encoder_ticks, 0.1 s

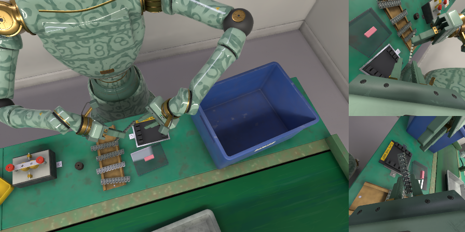R joints 51 32 -53 115 -135 71 -93, 469 5 94, 18 75 -64, 65 40 65, 21. L joints 110 48 -114 105 -60 55 -29, 466 103 133, -17 -67 -72, -68 -45 58, 24. Torso joints 239. Base. Camera 831 98 930, -41 13 -90, 27 96 2
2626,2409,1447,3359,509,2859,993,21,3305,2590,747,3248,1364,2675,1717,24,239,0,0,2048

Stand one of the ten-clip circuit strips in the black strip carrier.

2627,2388,1448,3334,538,2809,907,15,3286,2588,755,3248,1391,2651,1764,24,239,0,0,2048
